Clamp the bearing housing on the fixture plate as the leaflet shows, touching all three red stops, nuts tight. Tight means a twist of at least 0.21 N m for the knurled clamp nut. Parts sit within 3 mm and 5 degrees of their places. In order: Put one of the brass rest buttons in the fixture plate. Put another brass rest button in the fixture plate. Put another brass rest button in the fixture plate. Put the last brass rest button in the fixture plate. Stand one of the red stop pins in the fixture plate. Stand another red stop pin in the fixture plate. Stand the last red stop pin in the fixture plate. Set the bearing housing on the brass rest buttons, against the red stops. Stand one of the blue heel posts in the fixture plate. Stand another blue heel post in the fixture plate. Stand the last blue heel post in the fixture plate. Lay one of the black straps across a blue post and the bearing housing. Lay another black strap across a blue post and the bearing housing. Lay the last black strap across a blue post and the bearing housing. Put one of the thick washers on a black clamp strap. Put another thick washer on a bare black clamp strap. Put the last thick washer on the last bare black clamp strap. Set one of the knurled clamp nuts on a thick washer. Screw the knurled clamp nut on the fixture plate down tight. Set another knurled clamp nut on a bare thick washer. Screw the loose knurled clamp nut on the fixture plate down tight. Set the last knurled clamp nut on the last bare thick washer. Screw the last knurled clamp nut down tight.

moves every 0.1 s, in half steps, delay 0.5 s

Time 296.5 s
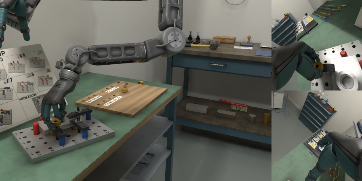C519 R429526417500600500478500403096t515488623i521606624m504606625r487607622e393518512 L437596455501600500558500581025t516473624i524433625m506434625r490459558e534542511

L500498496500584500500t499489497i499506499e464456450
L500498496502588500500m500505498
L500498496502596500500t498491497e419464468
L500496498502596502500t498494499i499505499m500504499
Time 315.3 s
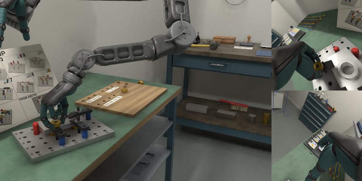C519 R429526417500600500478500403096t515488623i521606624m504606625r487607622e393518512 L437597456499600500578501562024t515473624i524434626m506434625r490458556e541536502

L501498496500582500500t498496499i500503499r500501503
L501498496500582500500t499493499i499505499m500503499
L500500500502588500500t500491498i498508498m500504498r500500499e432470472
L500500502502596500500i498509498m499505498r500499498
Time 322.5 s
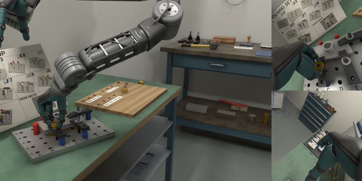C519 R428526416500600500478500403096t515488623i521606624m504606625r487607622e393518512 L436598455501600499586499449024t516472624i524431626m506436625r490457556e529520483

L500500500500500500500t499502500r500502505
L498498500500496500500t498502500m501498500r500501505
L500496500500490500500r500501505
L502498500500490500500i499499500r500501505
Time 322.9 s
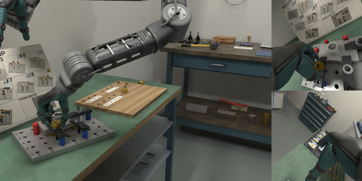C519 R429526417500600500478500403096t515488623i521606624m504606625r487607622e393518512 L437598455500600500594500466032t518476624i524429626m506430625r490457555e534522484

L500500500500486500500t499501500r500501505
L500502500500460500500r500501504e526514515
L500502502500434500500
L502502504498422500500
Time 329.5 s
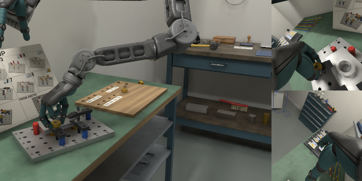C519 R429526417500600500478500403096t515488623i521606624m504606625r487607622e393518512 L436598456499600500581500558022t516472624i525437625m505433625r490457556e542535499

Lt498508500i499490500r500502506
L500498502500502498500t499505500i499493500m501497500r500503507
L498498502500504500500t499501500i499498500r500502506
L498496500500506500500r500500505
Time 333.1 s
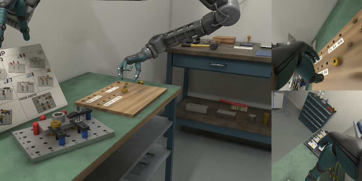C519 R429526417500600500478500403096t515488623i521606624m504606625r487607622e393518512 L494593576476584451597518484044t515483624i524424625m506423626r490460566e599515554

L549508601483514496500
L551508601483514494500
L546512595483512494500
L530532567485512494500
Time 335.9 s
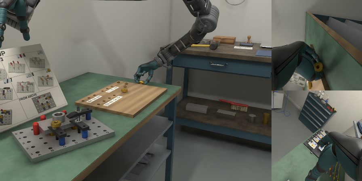C519 R429526417500600500478500403096t515488623i521606624m504606625r487607622e393518512 L509612617468567433590500456026t515477624i524435626m506435626r490460566e584524575

L484448468507500495500
L470446439511500493500r500500497
L457458415515500492500
L452474401519500490500r500499497
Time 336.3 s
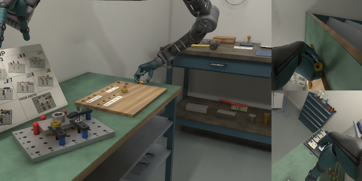C519 R429526417500600500478500403096t515488623i521606624m504606625r487607622e393518512 L509612617468567433590500457024t515474624i524435625m506435625r490460563e584524575

L449484395521500489500
L449486394519500490500e517494460
L449486395519500492500r500499498e507504459
L447486396519498492500e501514456
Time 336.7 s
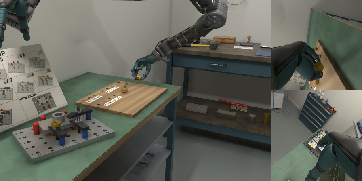C519 R429526417500600500478500403096t515488623i521606624m504606625r487607622e393518512 L505602608471572437590499457024t515474624i524435625m507435625r490460560e592519570

L449488395519498490500e491524445
L449488395521498489500e481534428
L449488394521498489500
L449488394521498489500
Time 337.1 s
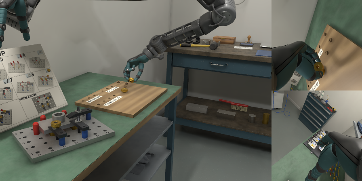C519 R429526417500600500478500403096t515488623i521606624m504606625r487607622e393518512 L495599587476582448590498456024t515474624i524435625m507435625r490459557e598515562

L447488394521500489500
L449488394523500489500
L449488394523498489500
L449488394523498487500
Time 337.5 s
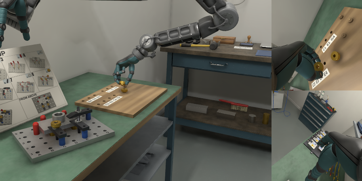C519 R429526417500600500478500403096t515488623i521606624m504606625r487607622e393518512 L485596566482590461590498456024t515474624i524435625m507435625r490458556e596520550

L449488394521498489500
L449486394521498489500
L451488393523498489500
L449488394523498489500
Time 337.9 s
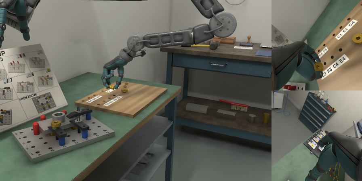C519 R429526417500600500478500403096t515488623i521606624m504606625r487607622e393518512 L474594544489596474589498455024t515474624i524435625m507435625r490458556e588527530

L449486394521498489500
L449486395521500489500
L451488399521500491500
L454492409519498492500
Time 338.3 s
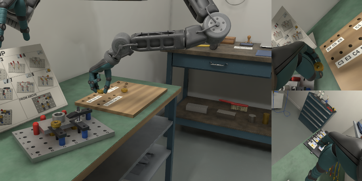C519 R429526417500600500478500403096t515488623i521606624m504606625r487607622e393518512 L464592523498599489589497455024t515474624i524435625m507435625r490458556e576529512

L468504435513498494500
L481518464508500497500
L494518485502500498500
L500508496
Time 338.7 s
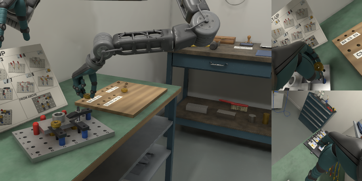C519 R429526417500600500478500403096t515488623i521606624m504606625r487607622e393518512 L454590501506600504589497454024t515474624i524435625m507435625r490458556e561527497

hold
hold
hold
hold
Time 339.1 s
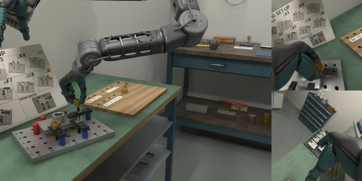C519 R429526417500600500478500403096t515488623i521606624m504606625r487607622e393518512 L448592490510599513589497454024t515474624i524435625m507435625r490458556e548527491

hold
L500504502502500502500
L500506502
L502508502500500502500
L500506500500500502500
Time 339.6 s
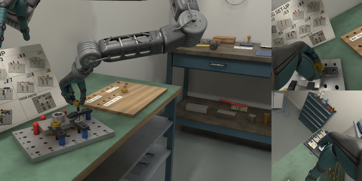C519 R429526417500600500478500403096t515488623i521606624m504606625r487607622e393518512 L448592489510599512589497454024t515474624i524435625m507435625r490458556e549527491

L500508500
L500510500t500486496i499507498m499507498r500499500
L500512500
L500510500
L500510500
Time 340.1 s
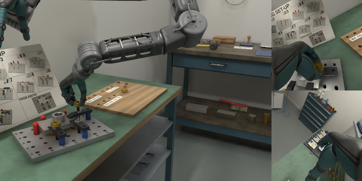C519 R429526417500600500478500403096t515488623i521606624m504606625r487607622e393518512 L448593490509599513589498454024t515474624i524435625m507435625r490458556e549527492

L500508500
hold
L500500500
hold
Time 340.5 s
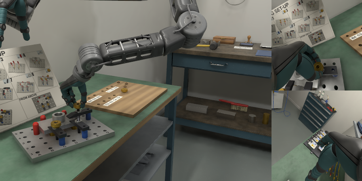C519 R429526417500600500478500403096t515488623i521606624m504606625r487607622e393518512 L448595490508599514589499454024t515474624i524435625m506435626r490457556e549528492

L500500500
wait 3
L500498500500498500500t500493498i499503499m500503499
L500496500500496500500t501500500i500501500m500501500
L500498500500498500500t500502500i500498500m500498500
L500498500500502500500t500504500i500496500m500496500
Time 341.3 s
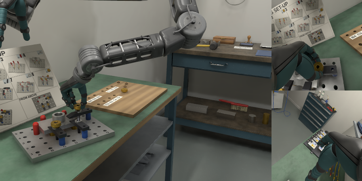C519 R429526417500600500478500403096t515488623i521606624m504606625r487607622e393518512 L448596490508599514589499454024t515475624i524435625m506436625r490457556e548528493

Lt500505500i500493500m500491500r500501502
L500500500498502500500i500493500r500502506
L500502502493500505500t501501500i500496500m501495499r500503507
L502504502485500510500t501494500i499504500m501506499r500502508
L504504503481500510500i499504501m501505500
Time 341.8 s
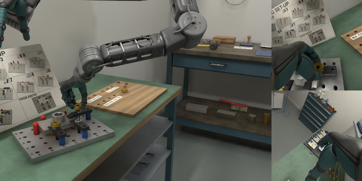C519 R429526417500600500478500403096t515488623i521606624m504606625r487607622e393518512 L448596490508599514589499455028t514477624i524434625m506434626r490457556e549528493

L502502504483500510500i500504500m500504500
L500500502489500507500t500497500i500503500m500503500
Lt500499500m500501500
Lt500494499i500503499m500503499r500499498
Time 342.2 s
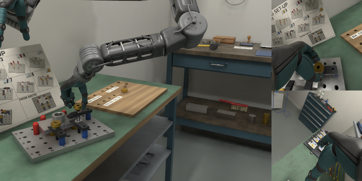C519 R429526417500600500478500403096t515488623i521606624m504606625r487607622e393518512 L448596490506599510589499455039t515480624i524427625m506426625r490460562e549528493

Lt501489497i499505498m499504498r500500497
Lt500491498i499504499
L498500500500502500500t500490498i499505499m500504499r500500497
L498500500500510500500r500500497
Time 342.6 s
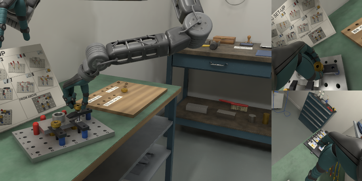C519 R429526417500600500478500402096t515488623i521606624m504606625r487607622e393518512 L448596490500600500589500455028t515475624i524432625m507432625r490460566e554529495

L498500500500548500500t501490498
L498500500500590500500t501489498i500505499r500500497
L496498500502612500500
L496498500502614498500t500488497i499506499m500504499r500499497
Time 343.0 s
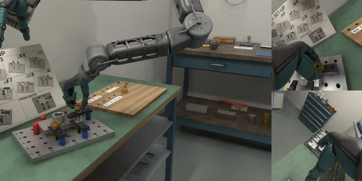C519 R429526417500600500478500403096t515488623i521606624m504606625r487607622e393518512 L448596490500600500589500455025t515474624i523433625m506434624r490460563e554529495

L498498502502616498500t499487496i499507498m500505498
L498498502502616500500t499486496r500499498
L498498500502616500500t499485496i499509498m500506498r500499499
L498498500500616500500r500499499e403466494
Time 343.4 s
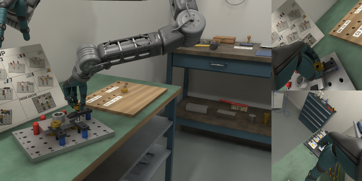C519 R429526417500600500478500403096t515488623i521606624m504606625r487607622e393518512 L448596490500600499562500421025t516474624i524434625m506434624r490460560e547527491

L496498500498616498500
L498498500498608498500t499489497i499507498m500505498r500499499
L498498500500568498500t500497499i500503499m500502499r499500500
L498498498500518500500t500502500i500499500m500499500r500501500
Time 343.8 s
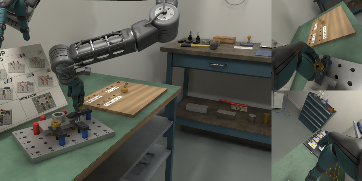C519 R429526417500600500478500403096t515488623i521606624m504606625r487607622e393518512 L448597490499600500484500401024t516474624i524434625m506434624r490459557e526522485

L498498498500456500500t500504500i500497500m500497500r500501501
L498498500498410500500t500505500i499496500m500496500
L500502500498388500500t500503500
L502502500500386500500
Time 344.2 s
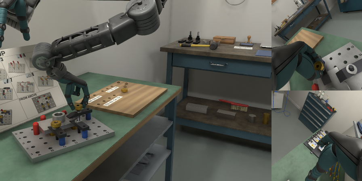C519 R429526417500600500478500403096t515488623i521606624m504606625r487607622e393518512 L449597490500600500419500441024t516473624i524433626m507434625r490457556e508516484

L502502500500386500500t499501500i500498500m500498500r500501504
L502502500500384500500i500499500r500501505
L502502500500384502500r500501506
L504502500498386502500t499496501i500506500m500504501r500500506
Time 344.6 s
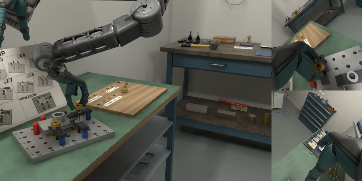C519 R429526417500600500478500403096t515488623i521606624m504606625r487607622e393518512 L448596490500600500447500415032t516477624i524429626m507430625r490458557e512518485

L502502500498386500500
L500502502498394500500m500505500e586516542
L500500502500434502500t500498499m500502499r500500501
L500500502500484502500t501492498i499504499m499504498r500500499
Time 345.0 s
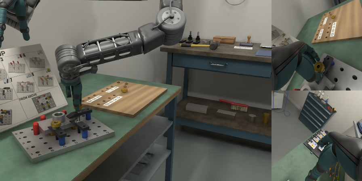C519 R429526417500600500478500402096t515488623i521606624m504606625r487607622e393518512 L448596490500600500537500407036t515478624i524427626m507428625r490460562e537526489

L498500500500544502500t502487497i499506498m499506498r500500497
L496500500500590500500t502485497i499508498m499507498
L496498500500612500500t501485496m500507498r500500497
L496498500500616500500t500485496i499508498r500500497
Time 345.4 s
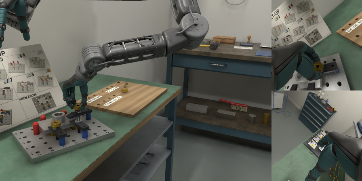C519 R429526417500600500478500402096t515488623i521606624m504606625r487607622e393518512 L448596490501600500587499450028t514476625i524433626m507432626r490459566e551530495

L496498500502616500500t498486496i499507498m500505498
L496498500502616500500t498488497r500500497
L496498500500616500500t497489497i499506498m500504498r500499497
L496496502500618500500t497490498m500504499
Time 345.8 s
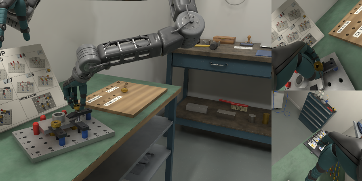C519 R429526417500600500478500403096t515488623i521606624m504606625r487607622e393518512 L448597490500600500562500422025t516474624i524434625m506434625r490459563e547528492

L496496500500618500500r500499497e413466497
L496496500500608498500t498492498i499505499m500503499r500500498
L496496500500568498500t500498499i500502499m500501499r500500501
L496498500500518500500t500502500i500499500m500499500
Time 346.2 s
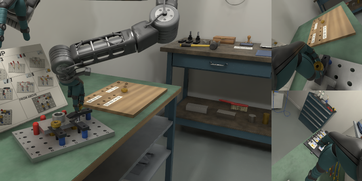C519 R429526417500600500478500403096t515488623i521606624m504606625r487607622e393518512 L448597490500600500484500401024t516474624i524434625m506434625r490459560e526523486

L498498500498458500500t500504500i500498500m500497500
L498498500498412500500t500505500i500496500m500496500
L500500500500390500500e572526497
L502502500500386500500t500502500
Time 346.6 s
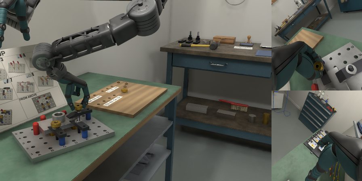C519 R429526417500600500478500403096t515488623i521606624m504606625r487607622e393518512 L448597490500600500420500440025t515473624i524433625m506433625r490458557e509517485

L504502500500384500500m500499500r500501503
L504504500500384500500m500499500r500501505
L502502500500384500500r500501505e610526523
L502502500498386500500t499495500i500505500m501505500r500501505
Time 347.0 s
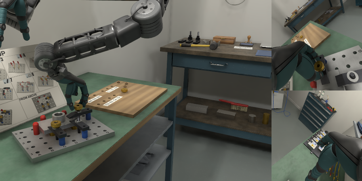C519 R429526417500600500478500403096t515488623i521606624m504606625r487607622e393518512 L448596490500600500447500415033t516477624i524429625m506429625r490458559e512518485

L502502500498386502500
L502502502498394502500i499505500m500505500
L500500504500432502500t500498500i499501500m500501500
L498500502500474502500t501493499i499503499m500502499r500499498
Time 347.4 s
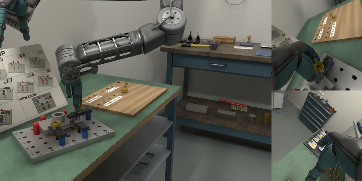C519 R429526417500600500478500402096t515488623i521606624m504606625r487607622e393518512 L448597490500600500527500404036t516479624i524428625m506428625r490459562e531525487

Lt502486497i499506499m500505498r500500497
Lt502484496i499506498m499506497
L498500502t502484496i499508498m499507498r500500497
Lt502484496r500500497
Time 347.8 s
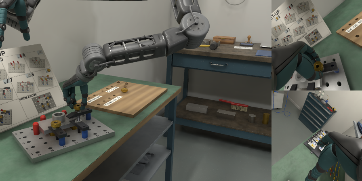C519 R429526417500600500478500402096t515488623i521606624m504606625r487607622e393518512 L448596490501600500587500450028t514475624i524432625m506433625r490460566e551529494

L498500500500510500500
L498500500500548500500r500499497
L498500500500590500500t502485496m500505498
L498500500500612500500t502486497i500506499m501504499r500499497
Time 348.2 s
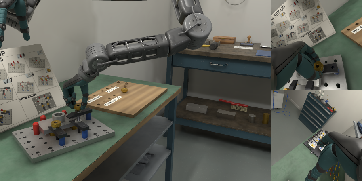C519 R429526417500600500478500402096t515488623i521606624m504606625r487607622e393518512 L448597490500600500589500454025t514474624i523434625m506434624r490460563e554530496

L498498502500616500500t501487497r500499497
L498498502502616500500t500488497m500503499
L498498502502616498500t499490498i499505499r500499498
L498498500500614498500t499492498i499504499m500502499r500499499
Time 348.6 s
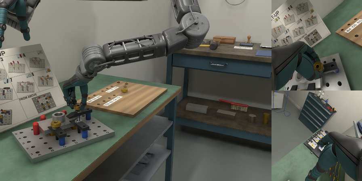C519 R429526417500600500478500403096t515488623i521606624m504606625r487607622e393518512 L448597490500600500577500436025t515474624i523434625m506435625r490459560e551529494

L500498500500614498500t499494499i499503499m500501500r500499500e405464494
L500498498500616498500t499495499r500500502
L500498498498608498500t499497499i500502499m500501500
L500498498498568500500t500499500i500502500m500501500r500501500
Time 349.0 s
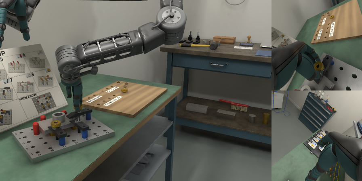C519 R429526417500600500478500403096t515488623i521606624m504606625r487607622e393518512 L448597490499600500494500400025t516474624i524433626m506434625r490458556e525523485

L500498496500518500500t500502500i500501500m500500499r500500498
L500500496500456500500t500504500i500498500m500497499
L500500498498410500500t501506500i500496500m500495500
L502502498498388500500t500505500i500496499m500495500r500501504e574524495
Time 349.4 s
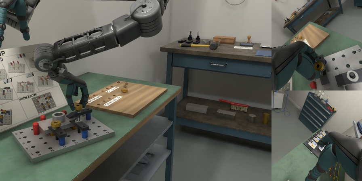C519 R429526417500600500478500403096t515488623i521606624m504606625r487607622e393518512 L448597490500600501424500435026t515473624i524431626m506433626r490457557e508516485

L502502500500384500500t500502500r500501506
L502502500500384500500i500499500r500500507
L502502500500384500500r500501506
L502502500500384500500i500501500r500501505
